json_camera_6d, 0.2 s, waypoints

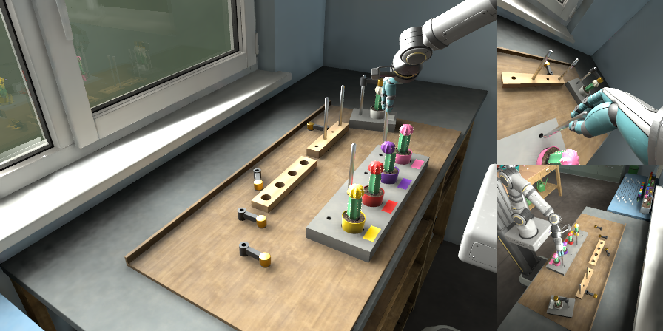R 364 -152 1060, 5 85 52, 9 -52 85, 2, tips 13 31 105, 20 48 106, 5 44 105. Base. Camera 615, -5 -86 -52
{"arm": {"position": [0.364, -0.152, 1.060], "rotation": [-0.995, -0.005, 0.101, 0.089, -0.521, 0.849], "gripper": 0.002, "thumb": [0.013, 0.031, 0.105], "index": [0.020, 0.048, 0.106], "middle": [0.005, 0.044, 0.105]}, "base": [0.000, 0.000, 0.000]}

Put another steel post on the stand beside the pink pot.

{"arm": {"position": [0.365, -0.149, 1.062], "rotation": [-0.995, -0.003, 0.101, 0.087, -0.521, 0.849], "gripper": 0.000, "thumb": [0.014, 0.036, 0.103], "index": [0.020, 0.043, 0.104], "middle": [0.005, 0.043, 0.105]}, "base": [0.000, 0.000, 0.000]}
